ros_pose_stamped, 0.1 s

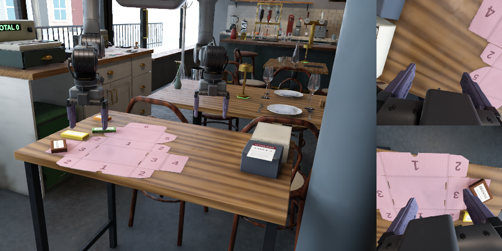R 517 -134 943, 0 0 -100, 0 -100 0, 94. L 378 270 956, 0 0 -100, 0 -100 0, 94. Camera 1478 187 1305, -94 0 -34, -1 100 5
right_pose: {position: {x: 0.5170, y: -0.1339, z: 0.9428}, orientation: {x: 1.000, y: 0.000, z: -0.001, w: 0.001}}
right_gripper: {position: 0.0940}
left_pose: {position: {x: 0.3778, y: 0.2702, z: 0.9565}, orientation: {x: 1.000, y: 0.000, z: 0.000, w: 0.001}}
left_gripper: {position: 0.0940}

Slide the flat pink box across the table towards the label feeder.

right_pose: {position: {x: 0.5173, y: -0.1337, z: 0.9429}, orientation: {x: 1.000, y: 0.001, z: 0.000, w: 0.000}}
left_pose: {position: {x: 0.3774, y: 0.2702, z: 0.9564}, orientation: {x: 1.000, y: 0.001, z: 0.000, w: 0.000}}
